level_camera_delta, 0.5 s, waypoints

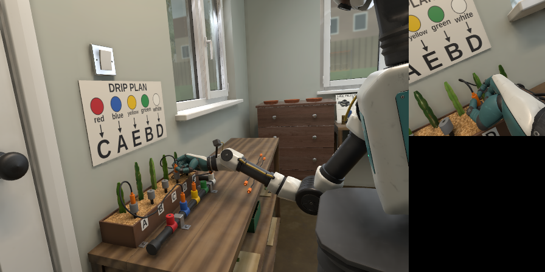R -143 295 907, -85 34 -41, -51 -31 80, 0, tips 26 36 105, 18 57 108, 7 46 62, -11 44 55, -23 42 50. Base. Camera 409, -1 18 98, 100 8 0

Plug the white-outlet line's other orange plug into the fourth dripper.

R500502499500500500517t493488502i499512499m500499506r500497506l501499503 B500500500
